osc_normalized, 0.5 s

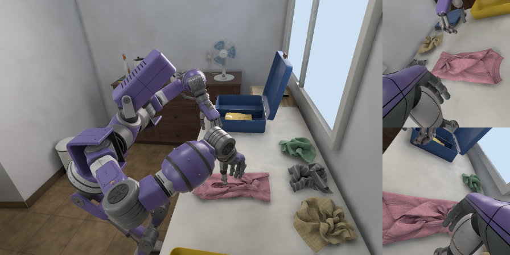R 550 -151 143, -4 -8 -100, 42 90 -9, 40, tips 15 19 124, 21 74 125, 4 74 125, -12 75 122. L 431 128 167, -11 9 -99, -80 58 14, 40, tips 15 -19 124, 21 -74 125, 4 -74 125, -12 -75 122. Base. Camera 589 -750 690, -23 84 -49, 97 22 -7

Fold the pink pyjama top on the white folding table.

[-0.433, -0.245, 0.106, -0.054, 0.034, -0.436, 0.16, 0.000, 0.000, 0.000, 0.000, 0.000, 0.000, 0.000, 0.000, 0.000, 0.000, 0.000, 0.000, -0.094, -0.151, -0.030, 0.002, 0.000, 0.019, 0.17, 0.000, 0.000, 0.000, 0.000, 0.000, 0.000, 0.000, 0.000, 0.000, 0.000, 0.000, 0.000, 0.000, 0.000, 0.000]
